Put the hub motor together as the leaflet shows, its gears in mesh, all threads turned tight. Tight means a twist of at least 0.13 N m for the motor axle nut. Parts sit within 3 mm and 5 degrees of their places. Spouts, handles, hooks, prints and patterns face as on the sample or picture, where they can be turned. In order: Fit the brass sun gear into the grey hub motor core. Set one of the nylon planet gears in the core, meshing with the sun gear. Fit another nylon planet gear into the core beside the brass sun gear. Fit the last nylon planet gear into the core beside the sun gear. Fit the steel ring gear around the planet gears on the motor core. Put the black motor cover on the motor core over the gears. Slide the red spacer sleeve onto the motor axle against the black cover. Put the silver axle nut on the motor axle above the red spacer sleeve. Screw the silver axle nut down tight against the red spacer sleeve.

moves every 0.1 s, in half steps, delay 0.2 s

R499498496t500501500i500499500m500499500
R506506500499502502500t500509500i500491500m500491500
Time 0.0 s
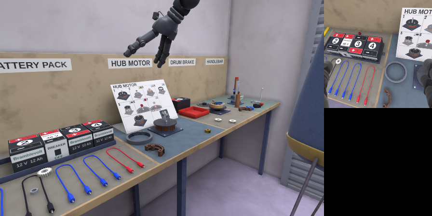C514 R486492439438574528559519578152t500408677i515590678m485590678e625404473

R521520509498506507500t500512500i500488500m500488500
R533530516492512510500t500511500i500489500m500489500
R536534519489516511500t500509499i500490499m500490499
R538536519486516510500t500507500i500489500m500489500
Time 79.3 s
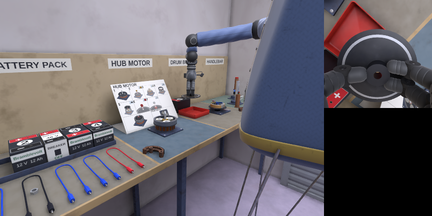C514 R550554556500600501481501402027t500472659i515522660m485521661e656447549

R432490402e419468508
R432492402e417478506
R432494404e412482503
R432496404e411486501
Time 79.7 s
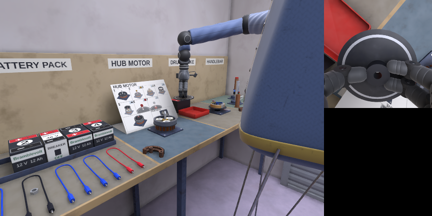C514 R535552536501600501481501402027t500472659i515522660m485521661e639439551

R432496404e406490499
R434496404e405490495
R436500403e407490492
R441504406e406498488
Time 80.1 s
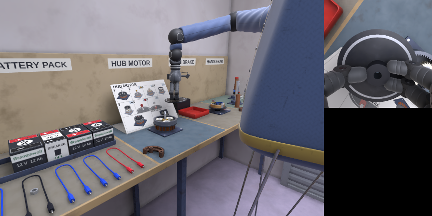C514 R520552516501600501481501402027t500472659i515522660m485520661e618435552

R448510415e416500488
R461516434
R475520455
R490520478
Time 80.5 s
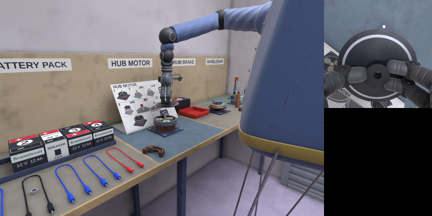C514 R508555498501600501481501402027t500472659i515522660m485521661e596432549

R498520492
R501514498
R499508498
hold
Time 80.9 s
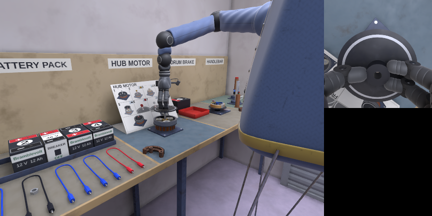C514 R506560494501600500481500402027t500472659i515522660m485521661e589435548

hold
hold
hold
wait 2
R501498498
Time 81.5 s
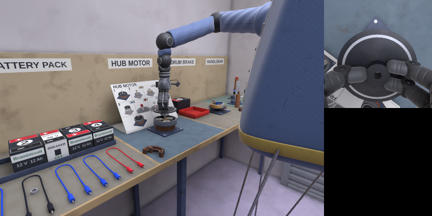C514 R505561494500600500481500402027t500472659i515522660m485521661e589436548

hold
hold
R501496498
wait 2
R499496496499500504500
R499498496498500507500
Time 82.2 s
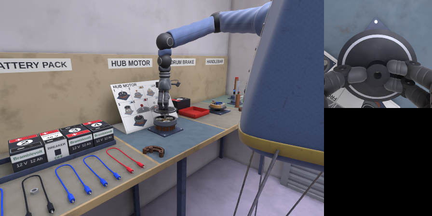C514 R506561494500600500481500402027t500472659i515522660m485521661e589436548

R501500498497500505500
R501502498
R499506496
R499508496
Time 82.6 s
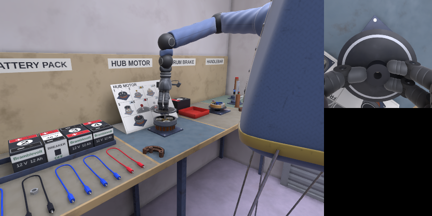C514 R506561494497600499481498402027t500472659i515522660m485521661e592438549

R499514496
R501522498e499514502
R501536498e497518503
R501544498
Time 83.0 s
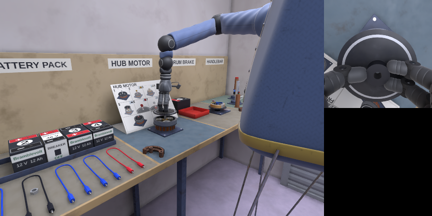C514 R505564494497600498481498402027t500472659i515522660m485521661e591439549

R501534498
R501512498
R501500496
hold
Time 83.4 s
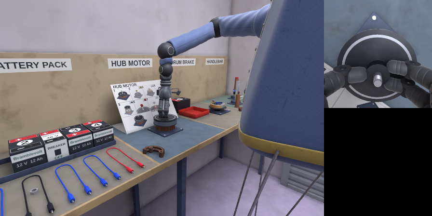C514 R505573494497600498481498402027t500472659i515522660m485521661e589444550

hold
R501498498t500506498i500495498m500494497
Rt500502499i500498499m500498499
R501496498t500499500i500501500m500501500
Rt500498500i500502500m500502500
Rt500497500i500503500m500504500
R499496498t500496500i500504500m500505500
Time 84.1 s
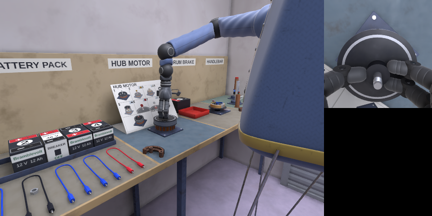C514 R505573494497600498481498402029t500471659i515524660m485521661e589444550

Rt500494500i500507500m500510500
Rt500497500m500507500
Rt500500499m500505499
Rt500502500
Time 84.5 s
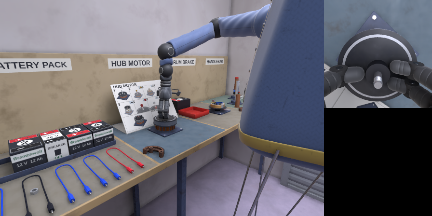C514 R505573494497600498481498402040t500466659i515529660m485528661e589444550

R501496496
R501492496
R501484498
R501466498
R501448498
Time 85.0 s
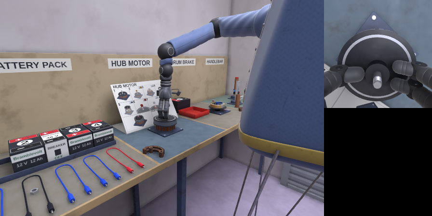C514 R505573494497600498481498402042t500467659i515531660m485531660e589444550

R499438498e516468500
R499436498e516464498
R501436496e514468496
R501442496e516472498
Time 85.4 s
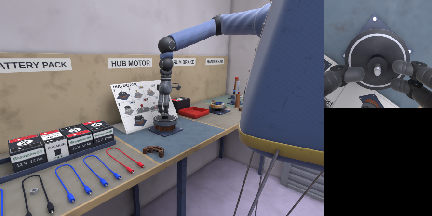C514 R505563494497600498481498402042t500468659i515531660m485531660e592439549

R499462498
hold
hold
R499498498
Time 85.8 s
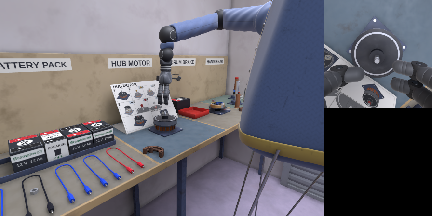C514 R505552494497600498481498402042t500468659i515531660m485531660e594432549

B500501500
B503508500
B507521500
B511535500
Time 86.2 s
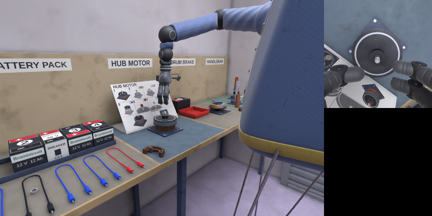C514 R505552494497600498481498402042t500468659i515531660m485531660e594432548

B515546500
B517552500
B518554501
B516550501
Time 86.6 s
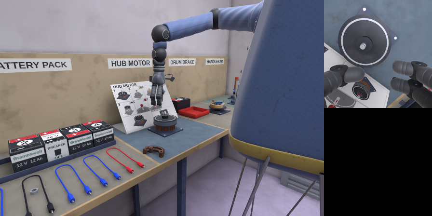C514 R494552485497600498481498402042t500468659i515531660m485531660e581432540

B513540500
B509527500
B504513501
hold
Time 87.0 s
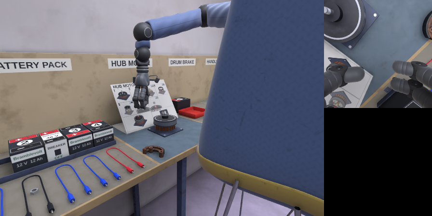C514 R476552472497600499481498402042t500468659i515531660m485531660e565432527

hold
hold
hold
hold
